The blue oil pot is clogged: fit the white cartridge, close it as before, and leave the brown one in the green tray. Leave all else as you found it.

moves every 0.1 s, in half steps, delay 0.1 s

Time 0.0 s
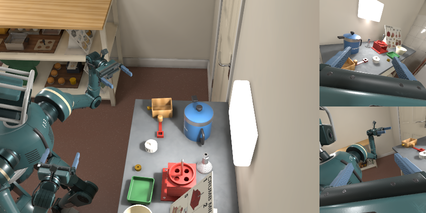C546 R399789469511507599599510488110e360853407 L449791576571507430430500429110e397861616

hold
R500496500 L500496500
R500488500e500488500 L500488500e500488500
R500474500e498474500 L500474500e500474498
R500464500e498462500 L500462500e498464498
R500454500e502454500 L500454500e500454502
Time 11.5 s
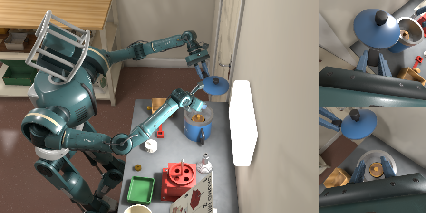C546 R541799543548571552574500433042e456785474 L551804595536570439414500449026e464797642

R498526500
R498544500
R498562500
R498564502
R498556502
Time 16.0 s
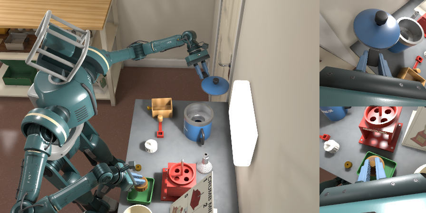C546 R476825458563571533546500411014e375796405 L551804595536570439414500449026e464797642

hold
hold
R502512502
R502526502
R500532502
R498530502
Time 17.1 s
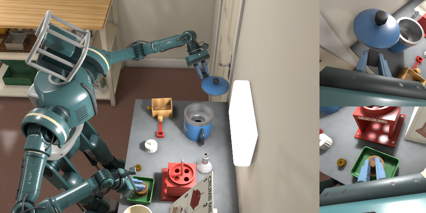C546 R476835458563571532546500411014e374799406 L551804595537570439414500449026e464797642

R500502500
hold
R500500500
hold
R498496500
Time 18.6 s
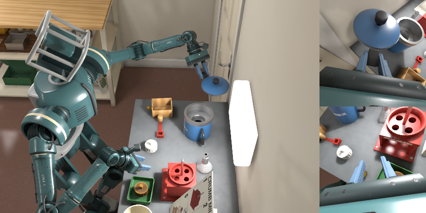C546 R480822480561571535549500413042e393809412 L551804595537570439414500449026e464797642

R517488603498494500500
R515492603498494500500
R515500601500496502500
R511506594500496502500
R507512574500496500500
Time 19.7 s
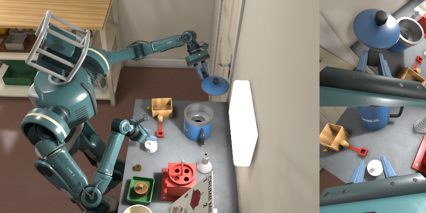C546 R485823518557573538555500417042e425820438 L551804595537570439414500449026e464797642

hold
R498500498
hold
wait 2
R500518504
R498536506
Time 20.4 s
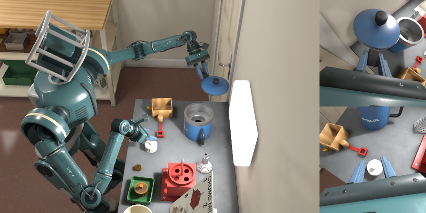C546 R485823517557573538555500417042e425820437 L551804595536570439414500449026e464797642

R498546504
R500546502
R500538500
R498528500
R498514500
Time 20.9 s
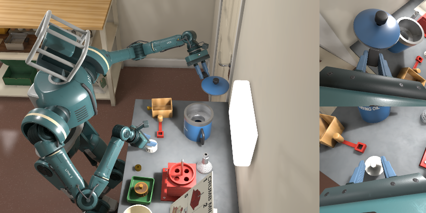C546 R485835518557573538555500417042e420824437 L551804595536570439414500449026e464797642

hold
R500500500
R500500500500500500460
R500500500500500500460
R500500500500500500462
hold
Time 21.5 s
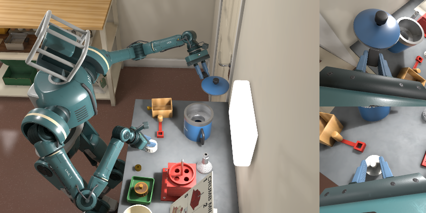C546 R485836518557573538555500417029e419825437 L551804595537570439414500449026e464797642

hold
hold
R500496500
R500482500
R504462502
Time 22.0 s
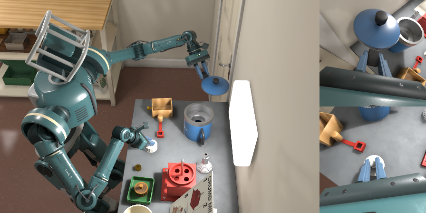C546 R485836518557573538555500417015e419825437 L551804595537570439414500449026e464797642

R514442506
R526426509
R538418515
R547416520
R555420524
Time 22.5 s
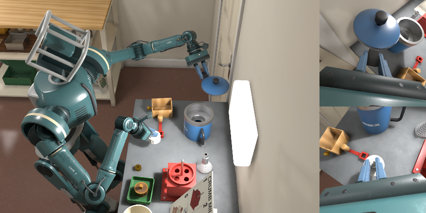C546 R490819520557573538555500417015e430818441 L551804595537570439414500449026e464797642

R563428528
R571436532
R577444535502500498500
R583456537
R587466537
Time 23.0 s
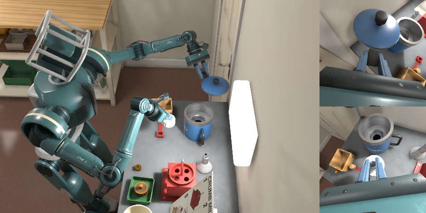C546 R508801529557573538556500417015e446804453 L551804595537570439414500449026e464797642

R589478539
R591488539
R589502539
R583514535
R561524524
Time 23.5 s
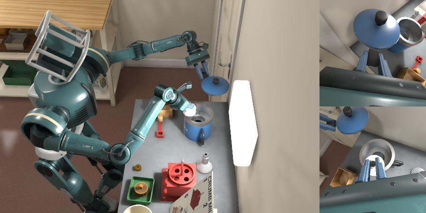C546 R532796539556573538556501417015e455791470 L551804595537570439414500449026e464797642

R538526513
R516518505
R504508500
hold
hold
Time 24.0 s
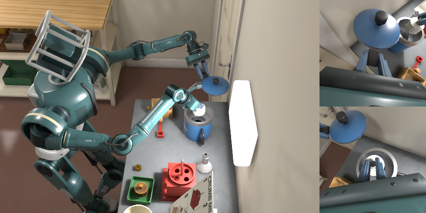C546 R541801543557573538556500417015e456789477 L551804595537570439414500449026e464797642

R500522498
R500546498
R500558498
R498558500
R498548500
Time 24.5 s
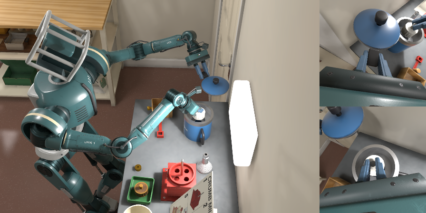C546 R541809543557573538556500417015e455793476 L551804595536570439414500449026e464797642

R498534500
R498528500
R500524500
R500518500
R500508500
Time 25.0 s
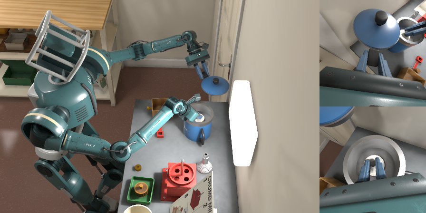C546 R541819543557573538556500417015e453798475 L551804595537570439414500449026e464797642

hold
L500498500
hold
hold
R500500500
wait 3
R500500500500500500521
hold
hold
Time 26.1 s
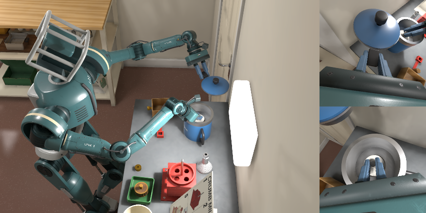C546 R541819543557573538556500417018e453799476 L551803595537570439414500449026e464797642

hold
hold
hold
R500492500
R498478500
R496458496
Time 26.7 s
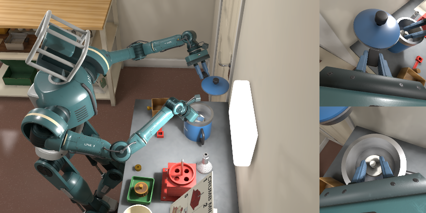C546 R541819543557573538556500417036e453798476 L551803595537570439414500449026e464797642

R492438486
R483430467 L496498492498502500500
R468446443 L487500472498510500500
R459466423 L476500445500518498500
R455480412 L463500419500526498500
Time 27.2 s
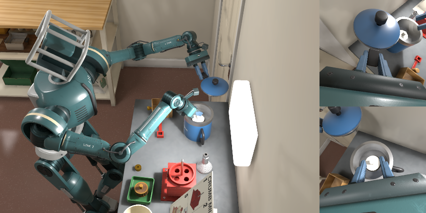C546 R537804536557572538555500417036e454794468 L550804592534570438413499451026e464798641

R453484414 L455500404498532500500
R453486416e468520431 L453502400498534500500
R460486427 L459506411498532500500
R470488445 L470510433498524500500
R481492465 L481512461498514500500
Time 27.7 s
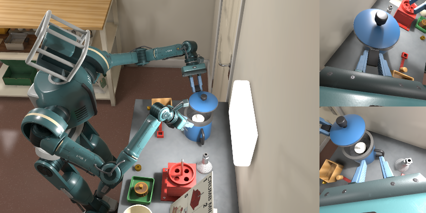C546 R525799514558572538555500417036e446798448 L539805568516571431402500478026e469801634

R491498484 L491508484498506500500
hold
hold
R500500500
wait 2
R502498502
hold
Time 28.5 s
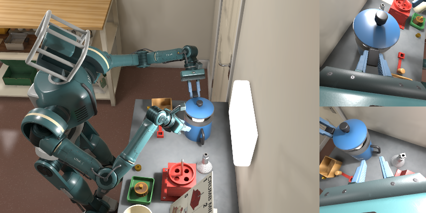C546 R522798509557573538556500417036e444798444 L536807563511571430401500484026e470802632

hold
hold
L500510500
L500520500
L500524500
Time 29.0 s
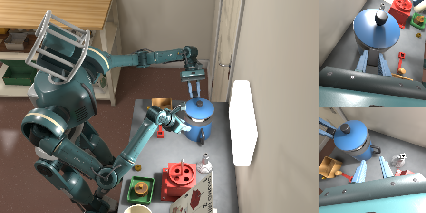C546 R523798509557573538556500417036e444798445 L536808563511571430401500484026e470803632

L500520500
L500520500
L500518500
L500512500
L498506498498500500525
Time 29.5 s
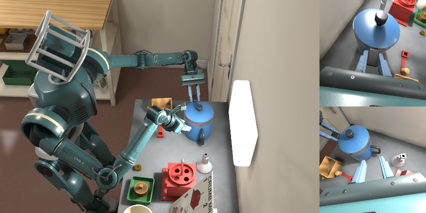C546 R523798509557573538556500417036e444798445 L537814563511571430401500484026e468805632

hold
L500502500
hold
hold
hold
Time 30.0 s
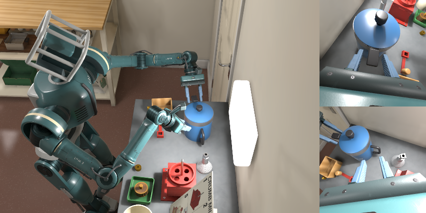C546 R523798509557573538556500417036e444798445 L537815563511570429401500484051e468806633

L498498502
L496486512
L493474526
L485458541
L472448553e483480533
L462446557
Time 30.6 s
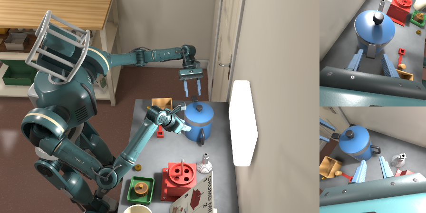C546 R523798509557573538556500417036e444798445 L534808570511570429401500484051e467803636

L456452553
L465462541502502500500
L477474525
L490486512
hold
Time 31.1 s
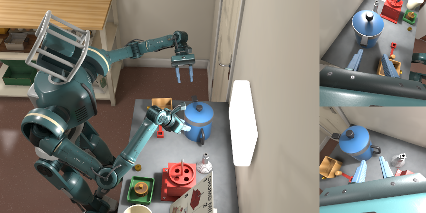C546 R523798509557572538556500417036e444798445 L525797580511570430401500485051e460797645

L500500502
hold
hold
hold
hold
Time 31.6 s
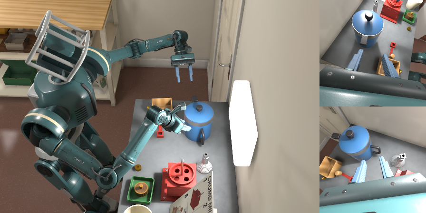C546 R523798509557573538555500417036e445798445 L525797581511570430401500485051e460797646

hold
hold
hold
hold
hold
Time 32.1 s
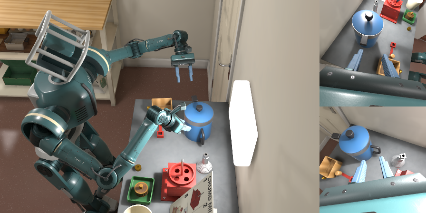C546 R523798509557573538556500417036e445798445 L525797581511570430401500485051e460797646

done
